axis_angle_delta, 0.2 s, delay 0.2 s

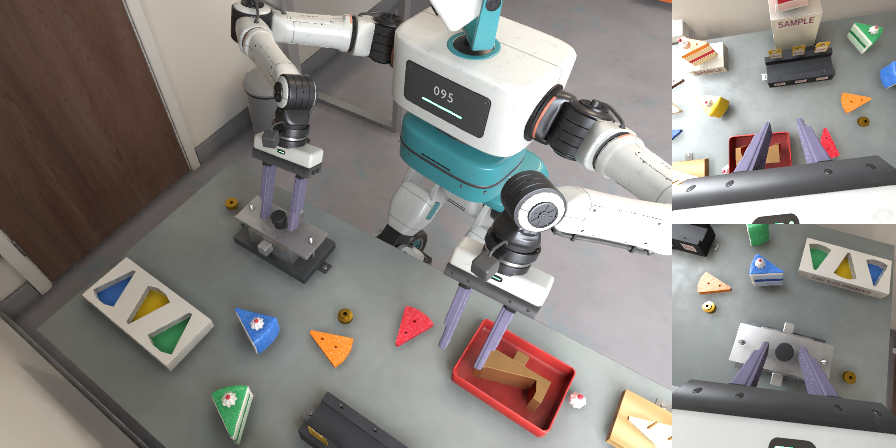R 511 -110 93, 40 12 -91, 28 -96 0, 56. L 508 332 150, 40 8 -92, 20 -98 0, 47. Camera 833 434 832, -41 -47 -78, -72 70 -5

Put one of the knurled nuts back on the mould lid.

right position: -0.4 2.8 3.1; rotation: -0.33 0.50 0.80 4.2; gripper: 4.8
left position: 0.0 0.0 0.0
